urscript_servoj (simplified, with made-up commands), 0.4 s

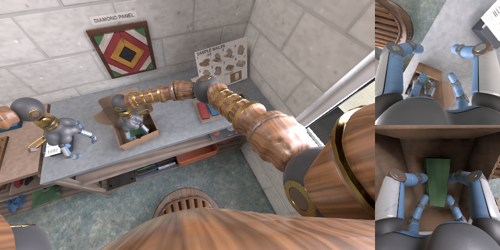R joints -2 66 -99 71 69 -75 -71, 609 196 850, 0 -1 -100, -86 52 0, 70, tips 0 -47 177, 45 1 177, 2 44 177, -45 -4 177. L joints 77 95 -116 121 81 -65 -48, 514 441 997, 0 0 -100, 4 100 0, 100, tips 0 59 179, 60 0 178, 0 -60 179, -60 0 179. Torso joints 465. Base. Camera 103 -10 1693, 49 -12 -86, -22 -97 0
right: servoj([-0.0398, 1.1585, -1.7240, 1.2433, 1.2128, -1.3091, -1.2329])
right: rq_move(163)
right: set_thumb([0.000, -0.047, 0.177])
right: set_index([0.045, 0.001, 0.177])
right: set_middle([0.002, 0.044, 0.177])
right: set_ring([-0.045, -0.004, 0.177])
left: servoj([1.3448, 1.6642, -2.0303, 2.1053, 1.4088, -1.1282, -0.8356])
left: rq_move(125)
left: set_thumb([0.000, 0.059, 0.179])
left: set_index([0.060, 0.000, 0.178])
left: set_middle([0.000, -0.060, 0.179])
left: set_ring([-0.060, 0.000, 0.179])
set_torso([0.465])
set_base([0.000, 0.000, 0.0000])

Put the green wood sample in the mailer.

right: servoj([-0.0385, 1.1504, -1.7264, 1.2382, 1.2023, -1.3000, -1.2318])
right: rq_move(183)
right: set_thumb([0.000, -0.031, 0.171])
right: set_index([0.027, -0.015, 0.169])
right: set_middle([-0.011, 0.028, 0.171])
right: set_ring([-0.022, 0.009, 0.166])
left: servoj([1.3448, 1.6638, -2.0303, 2.1044, 1.4093, -1.1280, -0.8365])
left: rq_move(124)
left: set_index([0.059, 0.000, 0.179])
left: set_middle([-0.001, -0.060, 0.179])
left: set_ring([-0.060, 0.001, 0.179])
set_base([0.000, 0.000, 0.0001])
